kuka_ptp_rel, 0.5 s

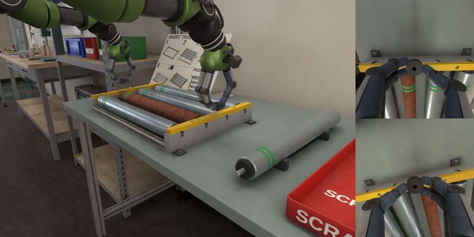R joints -13 -2 89 -19 -50 -151, 507 -150 924, 0 0 -100, -99 16 0, 24, tips 0 -22 144, 12 20 146, -12 18 145. L joints 23 1 85 24 -52 141, 508 362 922, 0 0 -100, 99 -12 0, 24, tips 0 22 144, 12 -20 146, -12 -20 146. Torso joints 841. Base. Camera 16 -572 1111, 61 72 -34, 76 -65 -3

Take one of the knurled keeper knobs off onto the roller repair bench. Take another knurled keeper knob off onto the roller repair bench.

R: PTP_REL {A1 1.57, A2 0.36, A3 -12.70, A4 -9.01, A5 8.73, A6 14.77}
R: GRIP(8.6)
R: SET_thumb({thumb_x 0.0, thumb_y 5.8, thumb_z -3.3})
R: SET_index({index_x 0.0, index_y -5.2, index_z -2.4})
R: SET_middle({middle_x 0.0, middle_y -4.6, middle_z -2.4})
L: PTP_REL {A1 5.30, A2 3.87, A3 -16.90, A4 11.24, A5 2.34, A6 -23.89}
L: GRIP(9.3)
